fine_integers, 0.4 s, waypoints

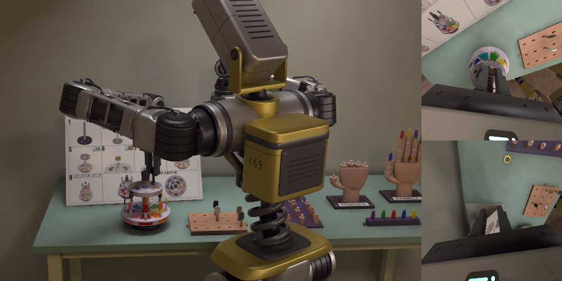R 500 -260 232, 0 0 -100, -98 20 0, 24. L 440 48 163, 4 -4 -100, -91 -41 -1, 16. Base. Camera -931 851 774, 76 -57 -31, -59 -81 3
49957,-25989,23210,19842,-24320,20,2381,44007,4839,16272,26186,-17002,845,1585,0,0,0

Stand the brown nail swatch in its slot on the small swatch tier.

49976,-25982,23191,19842,-24320,19,2381,43982,4925,16072,26240,-17037,755,3082,-9,0,-1
